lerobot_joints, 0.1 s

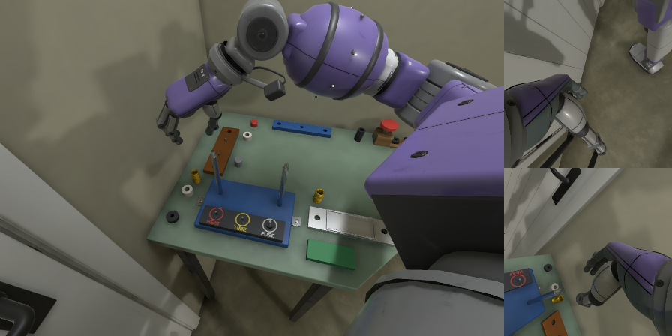R joints 69 66 -34 121 86 -63 -30, 474 -195 1008, 28 0 -96, 35 93 10, 46, tips 15 16 124, 23 76 126, 6 78 125, -10 40 66. L joints 2 14 -7 37 -1 -15 10, -34 331 403, -62 17 -77, -78 -7 62, 96, tips 15 12 123, 21 -106 124, 4 -106 125, -13 -107 122. Torso joints 430. Base. Head -42 50. Camera 144 -51 1308, 48 -43 -77, -67 -74 0
{"right_j1.pos": 68.7, "right_j2.pos": 65.6, "right_j3.pos": -34.4, "right_j4.pos": 120.8, "right_j5.pos": 85.9, "right_j6.pos": -63.5, "right_j7.pos": -29.8, "right_grip.pos": 48, "right_thumb_x.pos": 15.3, "right_thumb_y.pos": 15.8, "right_thumb_z.pos": 124.5, "right_index_x.pos": 23.3, "right_index_y.pos": 76.2, "right_index_z.pos": 125.6, "right_middle_x.pos": 6.0, "right_middle_y.pos": 78.3, "right_middle_z.pos": 125.3, "right_ring_x.pos": -10.1, "right_ring_y.pos": 40.2, "right_ring_z.pos": 66.0, "left_j1.pos": 2.0, "left_j2.pos": 13.7, "left_j3.pos": -6.7, "left_j4.pos": 37.3, "left_j5.pos": -1.1, "left_j6.pos": -14.9, "left_j7.pos": 9.6, "left_grip.pos": 100, "left_thumb_x.pos": 15.1, "left_thumb_y.pos": 12.0, "left_thumb_z.pos": 123.1, "left_index_x.pos": 21.1, "left_index_y.pos": -105.7, "left_index_z.pos": 124.2, "left_middle_x.pos": 4.0, "left_middle_y.pos": -106.3, "left_middle_z.pos": 125.3, "left_ring_x.pos": -12.5, "left_ring_y.pos": -106.9, "left_ring_z.pos": 121.6, "t1.pos": 430.0, "forward.pos": 0.0, "left.pos": 0.0, "turn_left.pos": 0.0, "pan.pos": -41.9, "tilt.pos": 50.0}

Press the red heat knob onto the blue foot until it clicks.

{"right_j1.pos": 66.5, "right_j2.pos": 68.2, "right_j3.pos": -33.1, "right_j4.pos": 113.7, "right_j5.pos": 87.3, "right_j6.pos": -61.8, "right_j7.pos": -34.0, "right_grip.pos": 44, "right_thumb_x.pos": 15.2, "right_thumb_y.pos": 17.6, "right_thumb_z.pos": 124.5, "right_index_x.pos": 23.3, "right_index_y.pos": 74.4, "right_index_z.pos": 125.6, "right_middle_x.pos": 6.0, "right_middle_y.pos": 75.0, "right_middle_z.pos": 125.3, "right_ring_x.pos": -10.1, "right_ring_y.pos": 40.2, "right_ring_z.pos": 65.5, "left_j1.pos": 2.0, "left_j2.pos": 13.7, "left_j3.pos": -6.7, "left_j4.pos": 37.3, "left_j5.pos": -1.1, "left_j6.pos": -15.0, "left_j7.pos": 9.6, "left_grip.pos": 100, "left_thumb_x.pos": 15.1, "left_thumb_y.pos": 12.0, "left_thumb_z.pos": 123.1, "left_index_x.pos": 21.1, "left_index_y.pos": -105.7, "left_index_z.pos": 124.2, "left_middle_x.pos": 4.0, "left_middle_y.pos": -106.2, "left_middle_z.pos": 125.3, "left_ring_x.pos": -12.5, "left_ring_y.pos": -106.9, "left_ring_z.pos": 121.6, "t1.pos": 429.9, "forward.pos": -0.1, "left.pos": 0.0, "turn_left.pos": 0.0, "pan.pos": -41.9, "tilt.pos": 50.0}
